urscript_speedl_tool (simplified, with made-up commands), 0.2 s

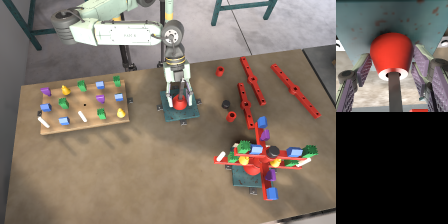R 62 738 427, 14 87 -48, 98 -5 19, 56. Camera 776, 2 89 46, 100 -2 0

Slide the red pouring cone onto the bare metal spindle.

speedl(in_tool([0.004, -0.002, 0.006, 0.00, 0.00, 0.00]), a=5)
rq_move(156)
